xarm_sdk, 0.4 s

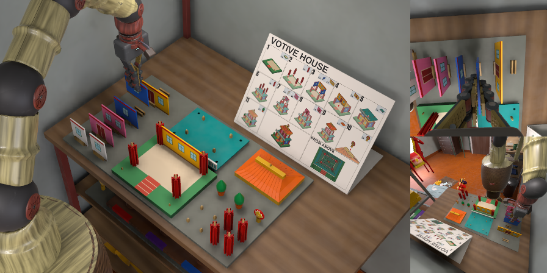R 651 248 143, 1 0 -100, 100 -8 1, 3. Base. Camera -306 -777 1461, 52 41 -75, 62 -78 0
arm.set_servo_cartesian([651.0, 248.0, 143.2, 179.7, -0.1, 85.2])
arm.set_gripper_position(19)
base.move(0.0, 0.0, 0.0)

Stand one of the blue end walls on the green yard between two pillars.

arm.set_servo_cartesian([630.1, 197.7, 192.8, 180.1, 0.2, 70.4])
arm.set_gripper_position(0)
base.move(0.2, 0.1, 0.0)
